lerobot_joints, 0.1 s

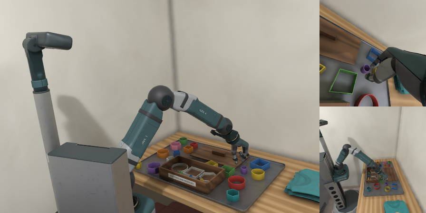R joints 37 30 98 17 3, 560 -357 81, 0 4 -100, 77 -63 -3, 12, tips 15 28 125, 15 66 125, 7 44 74. Torso joints 542. Camera -779 -575 780, 87 40 -29, 39 -92 -8
{"j1.pos": 37.1, "j2.pos": 30.1, "j3.pos": 97.8, "j4.pos": 16.7, "j5.pos": 2.6, "grip.pos": 13, "thumb_x.pos": 14.9, "thumb_y.pos": 28.0, "thumb_z.pos": 124.5, "index_x.pos": 15.1, "index_y.pos": 66.2, "index_z.pos": 125.2, "middle_x.pos": 6.6, "middle_y.pos": 43.9, "middle_z.pos": 73.9, "t1.pos": 541.7}

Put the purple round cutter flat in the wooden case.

{"j1.pos": 37.0, "j2.pos": 34.4, "j3.pos": 94.4, "j4.pos": 14.3, "j5.pos": 0.2, "grip.pos": 12, "thumb_x.pos": 15.0, "thumb_y.pos": 28.4, "thumb_z.pos": 124.6, "index_x.pos": 15.0, "index_y.pos": 66.0, "index_z.pos": 125.1, "middle_x.pos": 6.5, "middle_y.pos": 44.0, "middle_z.pos": 74.4, "t1.pos": 541.8}
